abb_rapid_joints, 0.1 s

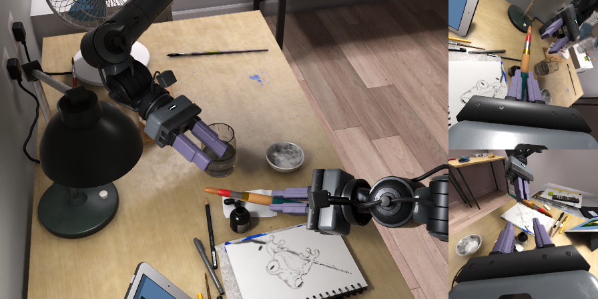R joints 51 18 -64 51 -79 36 164, 447 7 161, -40 85 -33, 86 47 17, 40. L joints 24 67 -75 119 -2 -5 -101, 382 141 141, 46 -71 -53, -52 -70 48, 13. Torso joints 656. Base. Camera 690 576 799, -30 -64 -71, -90 44 -1
T_ROB_R: MoveAbsJ [51.2,17.6,-64.5,51.1,-79.1,35.8,163.9], vmax, fine, tool0;
T_ROB_R: g_MoveTo 40.4;
T_ROB_L: MoveAbsJ [23.9,67.3,-75.0,118.7,-1.5,-5.2,-100.7], vmax, fine, tool0;
T_ROB_L: g_MoveTo 12.6;
Set_torso [655.8];
Set_base [0.0,0.0,0.0];

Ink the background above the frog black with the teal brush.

T_ROB_L: MoveAbsJ [22.1,66.6,-72.0,123.0,-1.9,-14.7,-76.9], vmax, fine, tool0;
T_ROB_L: g_MoveTo 0.0;
Set_base [-0.1,0.3,0.0];
